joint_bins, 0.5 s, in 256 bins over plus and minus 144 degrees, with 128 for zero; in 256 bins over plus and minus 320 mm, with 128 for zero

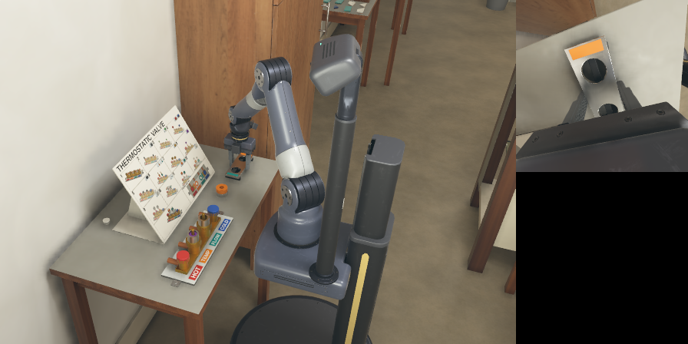R joints 43 40 93 0 46 48, 378 -296 20, 0 0 -100, -100 2 0, 55. Torso joints 485. Base. Camera -205 1280 1218, 25 -77 -59, -95 -32 3

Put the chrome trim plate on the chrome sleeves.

126 122 131 128 131 120 105 128 128 128 128
